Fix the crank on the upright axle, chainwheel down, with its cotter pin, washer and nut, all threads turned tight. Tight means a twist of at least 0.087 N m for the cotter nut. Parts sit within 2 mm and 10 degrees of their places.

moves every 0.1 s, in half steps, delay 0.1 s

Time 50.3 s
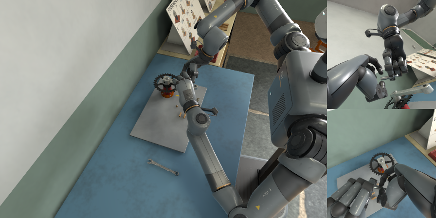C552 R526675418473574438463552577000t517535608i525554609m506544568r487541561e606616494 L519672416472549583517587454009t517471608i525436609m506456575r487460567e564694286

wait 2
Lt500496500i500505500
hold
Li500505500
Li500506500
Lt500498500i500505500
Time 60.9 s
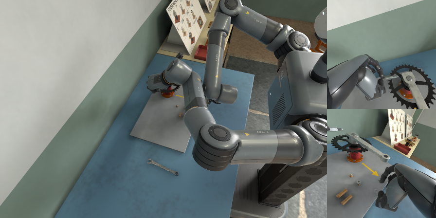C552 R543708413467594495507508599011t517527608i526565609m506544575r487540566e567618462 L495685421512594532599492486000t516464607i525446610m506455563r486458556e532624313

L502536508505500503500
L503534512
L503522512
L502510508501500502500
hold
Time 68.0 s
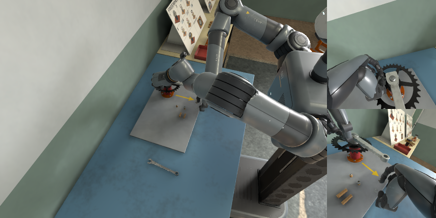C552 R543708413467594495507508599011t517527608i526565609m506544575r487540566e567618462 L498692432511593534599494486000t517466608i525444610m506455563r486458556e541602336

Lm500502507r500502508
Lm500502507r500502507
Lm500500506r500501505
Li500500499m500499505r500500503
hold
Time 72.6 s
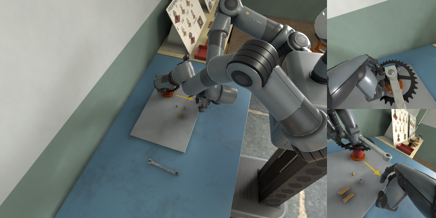C552 R542709413467594493502508600011t517527608i526565609m506544575r487540566e567618463 L502693431512593534598494484004t517468608i525440609m506456575r487460566e554590349

R498502499
hold
hold
R499508502
R499514502
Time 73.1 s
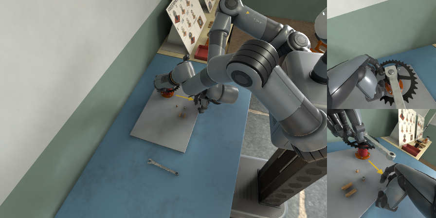C552 R541711412466593488493510599011t517527608i526565609m506544575r487540566e568618464 L502693431512593534598494484004t517468608i525440609m506456575r487460566e554590349

R499514502
R500512500
hold
hold
L501500504
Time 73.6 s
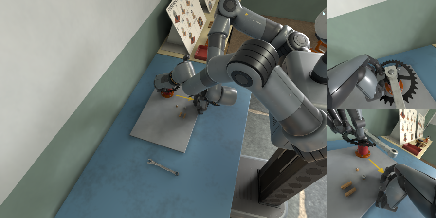C552 R541714412466593489493510599011t517527608i526565609m506544575r487540566e567620463 L502693431512593534598494484004t517468608i525440609m506456575r487460566e554590349

Rt501499500
Ri500501500
Rt501503500i500497500
R501504502499500498500t500505500i500495500
hold
Ri499496500
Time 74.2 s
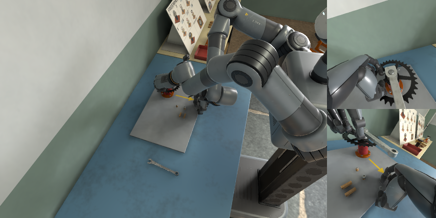C552 R541714412466593489493509599010t518528608i526564609m506544575r487540566e567620463 L502693431512593534598494484004t517468608i525440609m506456575r487460566e554591349

R502502499500500500500i499496500
Rt499501500i499496500 Li500499500
R501502502t499502500i499496500
Rt499503500i499496500
Rt500503501i500496501
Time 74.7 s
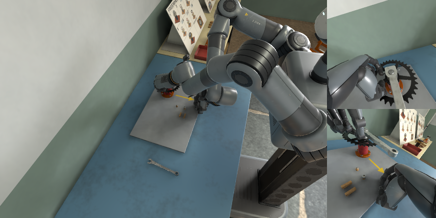C552 R541714412467594489493509599001t518533607i525556608m506544575r487540566e567620463 L502693431512593534598494484004t517468608i525439609m506456575r487460566e554591349

Rt500499500i500499500
Rt500502499i500498498m500500498r500500499
Rt500503498i500497497m500500497r500500497
Rt500505499i499496498m500500497
Rm500500497r500500497
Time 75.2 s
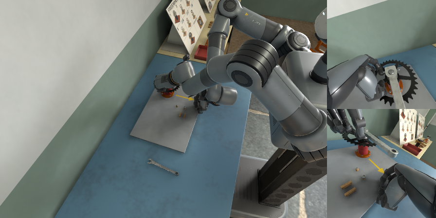C552 R541714413467594489493509599000t517533607i525555609m506544573r487540565e567620463 L502693431512593534598494484004t517468608i525439609m506456575r487460566e554591349

Rm500500497r500500497 Li500501500
hold
Rm500500497r500500497
Rt501505498i500495497m500500497
R501496502t501507497i499493496m500500497r500501498
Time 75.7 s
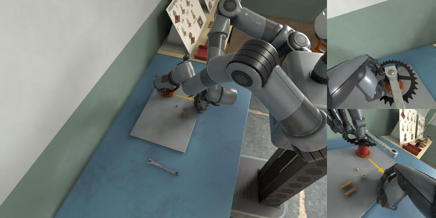C552 R541714412467594489493509599000t517533607i525555609m506544569r487540561e567620463 L502693431512593534598494484004t517468608i525440609m506456575r487460566e554591349

R501490502m500500497r500501498
R500484500r500501498 Li500499501
R500484500t502504499i500496498m500501498r500501498
Rm500501500r500501500e502490499
R501496502t500501500i500499500m500500501
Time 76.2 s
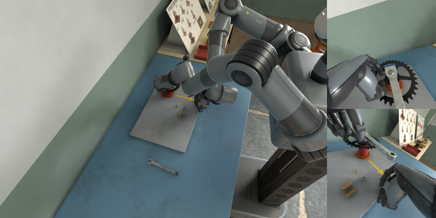C552 R541711413467594489493509599000t518537606i524551607m506544564r487542557e568618464 L502693431512593534598494484004t517468608i525440609m506456575r487460566e554591349

Rt500502500i500498500
Rt499503501i500499502m500499510r500498509
Rt500503501
Rt500504501
Rt500501499i500498499
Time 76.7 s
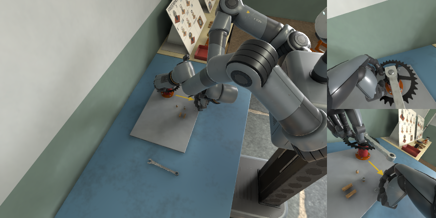C552 R541711413467594489493509599000t517538607i524551609m506543570r487541562e568617464 L502693431512593534598494484004t517468608i525439609m506456575r487460566e554590349

Rt501502498i500497498m500500499r500500499
Rm500500497r500500497
L501500502
Rt500503499m500500497r500500497
Rm500500497
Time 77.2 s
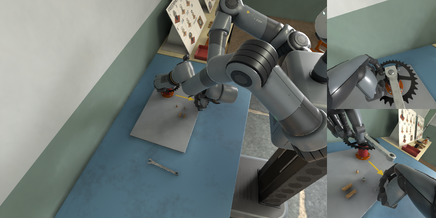C552 R541711413467594489493509599000t517539607i524550609m506544572r487540564e568617464 L502693431512593534598494484004t517468608i525439609m506456575r487460566e554590349

Rr500501498
hold
Rt501502499
Re500526516
R502500499e502552531
Re505562534 L501500502
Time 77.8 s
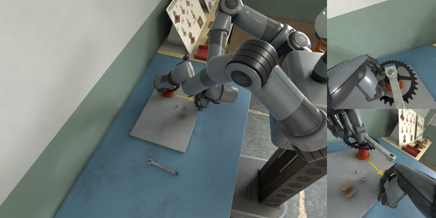C552 R541710413467594489492509599000t517539607i524550609m506544569r487541562e568619465 L502693431512593534598494484004t517468608i525439609m506456575r487460566e554590349

Re506560529 Li500500499
Ri500499499e509560526
R499502498501494498500t500501499e507550519
R495502497504480491500t500497500i500504500m500500502r500499501e508524514
R488500495506468486500t500490501i501512500m500500504r500499504 Li500500501
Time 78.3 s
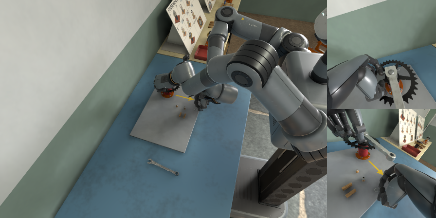C552 R541711413468594489491509599000t517539607i524551609m506544569r487541562e570635472 L502693431512593534598493484004t517468608i525439608m506456575r487460566e554591349

R490502494507464481500t500488501i501515501m500500505r500499505
R492500494508468483500m500500504
R495500497504480491500t500496500i500505500
hold
hold
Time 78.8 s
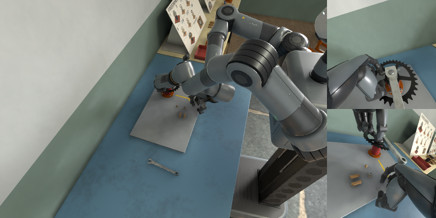C552 R539711411484598488466506594011t517527608i526566609m506544575r487540566e570633473 L501693431512593534598494484004t517468608i525439609m506456575r487460566e554590349

R500506500
R499512498501502502500
R501512498
R502510499
R501506502
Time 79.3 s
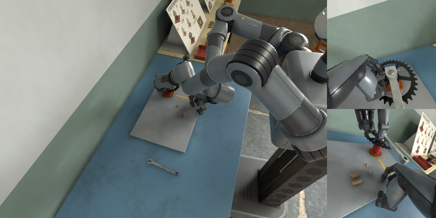C552 R539713411483598488467506594011t517527608i526566609m506544575r487540567e570634473 L501693431512593534598494484004t517468608i525439609m506456575r487460566e554590349

hold
hold
R501502502
Li500501500
hold
Rt500499500
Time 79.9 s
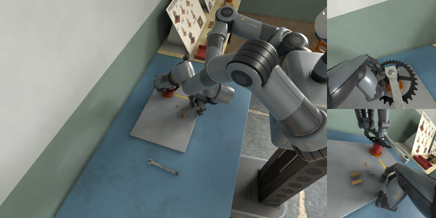C552 R539714411483598488467506594011t517527608i526565609m506544575r487540567e570634473 L502693431512593534598494484004t517468608i525440609m506456575r487460566e554590349

hold
hold
Rt500505500i500496501
hold
R500502500i500495500 Li500500499
Ri499495500
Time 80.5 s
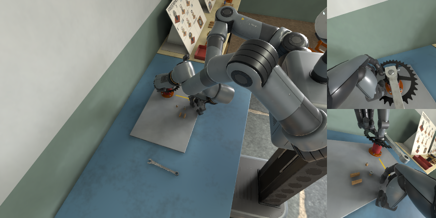C552 R539714411483598488467506594007t517530608i525563609m506544575r487540567e570634473 L501693431512593534598494484004t517468608i525440609m506456575r487460566e554590349

Rt500501500i500495500 Li500499500
Rt500501500i500495500
Rt500502500i500495500
Rt500503500i500495500
Rt500504500i500496500
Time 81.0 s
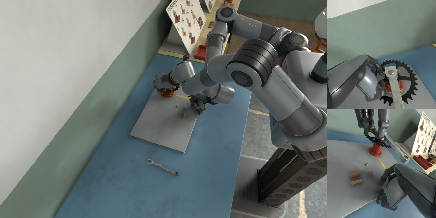C552 R539714411483598488467506594000t517533607i525555609m506544575r487540567e570634473 L502693431512593534598494484004t517468608i525439609m506456575r487460566e554591349

Rt500501499i500499499
Rt501503498i500497497m500500497r500500497
hold
Rt500505499i499496498m500500497r500500497
Rm500500497r500500497
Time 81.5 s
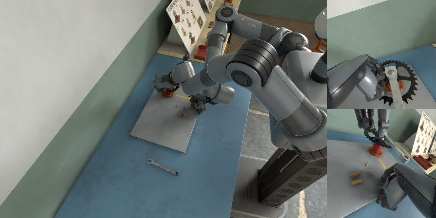C552 R539714411483598488467506594000t517533607i525554608m506544573r487540564e570634473 L502693431512593534598494484004t517468608i525439609m506456575r487460566e554591349

hold
Rm500500497r500500497 Li500500501
hold
R500498500t501506498i500493497m500500497r500501498
R500492500t501507497i499492496m500500497r500501498
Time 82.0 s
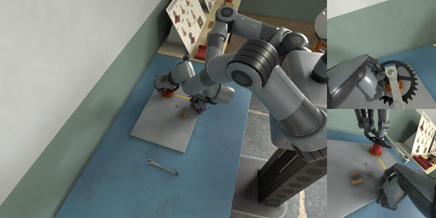C552 R539714411483598488467506594000t517533608i525555609m506544569r487540560e570634473 L502693431512593534598494484004t517468608i525439609m506456575r487460566e554590349

R500486500t501508497m500500497r500501498
R500484500t501508496m500500497r500501498e504502505
R500486500t501506497i500494496m500501498r500501498e504506505
Rt501504498i500496498r500501499
Rm500500501r500500501
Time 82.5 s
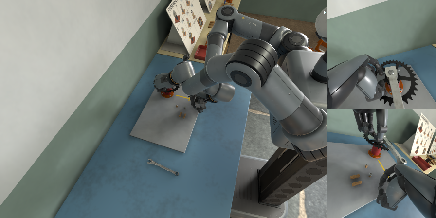C552 R539710411483598488467506594000t517533608i525554609m506544564r487542557e571634474 L501693431512593534598494484004t517468608i525439609m506456575r487460566e553590348

Rm500500502 Li500500499
hold
R508496498
R519488495
R531480493
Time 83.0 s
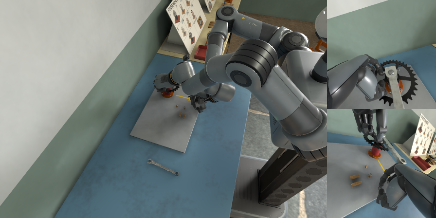C552 R539710411483598488467506594000t517533608i525554610m506544566r487542558e571634474 L502693431512593534598494484004t517468608i525440609m506456575r487460566e553590348

R541474491
R545464498e506460500
R542450516t501505498i500495497m500500501r500500501e524438512
R535432538e552420531 Li500500501
R530416556e585422553
